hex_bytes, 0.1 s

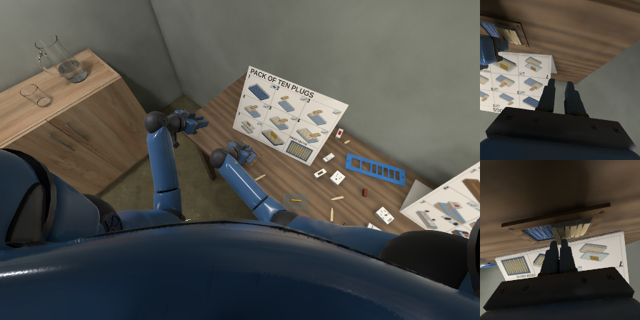R 39 755 425, 50 67 55, -75 0 67, 8. L -156 632 488, 49 67 55, -74 -1 67, 22. Base. Camera 789, 0 90 44, 100 0 0

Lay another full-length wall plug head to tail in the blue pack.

800800800800800800ECC800800800800800800C40800800800
